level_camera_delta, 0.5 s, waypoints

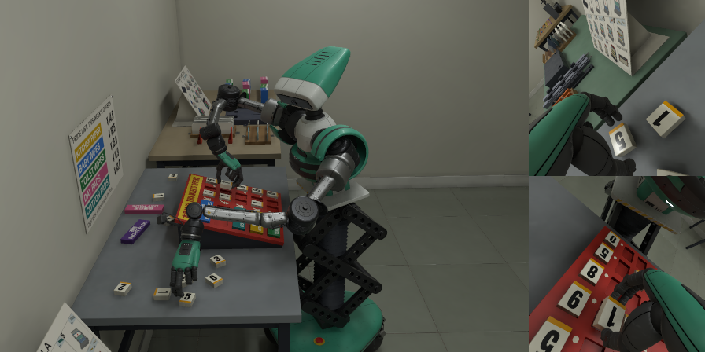R -162 841 1839, -26 97 -1, 97 26 -1, 41, tips 15 19 124, 24 75 125, 6 75 125, -10 43 56, -22 42 51. L -258 918 1273, 1 100 0, 22 0 98, 57, tips 15 -10 124, 24 -82 126, 6 -83 126, -10 -40 66, -21 -39 59. Base. Camera 967, -1 41 91, 100 2 0

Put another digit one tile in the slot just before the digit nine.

R499507500501498500486t501517496i499490498m500491497r500500500l500500500 L500500500500500500501i500499500m500500500r500500500l500500500 B500500500
